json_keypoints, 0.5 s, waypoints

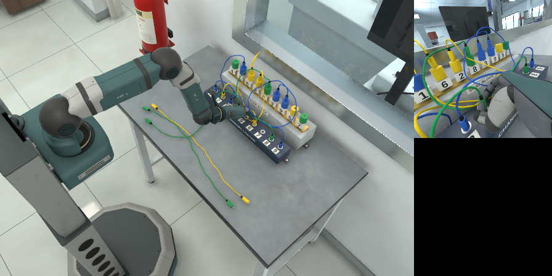R 718 -100 873, 68 42 -59, 51 -86 -3, 3, tips 18 34 106, 19 59 108, 6 45 64. Base. Camera -70 -766 2125, 38 42 -82, 73 -68 -1
{"arm": {"points": [636.1, -151.2, 944.0, 712.3, -90.6, 872.9, 723.9, -110.2, 872.3], "thumb": [17.6, 33.8, 106.3], "index": [18.5, 58.6, 108.0], "middle": [6.5, 44.6, 63.7]}, "base": [0.0, 0.0, 0.000]}

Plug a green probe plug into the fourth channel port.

{"arm": {"points": [636.5, -150.8, 938.0, 713.5, -91.7, 866.8, 723.6, -108.9, 866.3], "thumb": [18.4, 39.3, 103.7], "index": [19.3, 53.8, 105.6], "middle": [6.5, 44.6, 63.4]}}
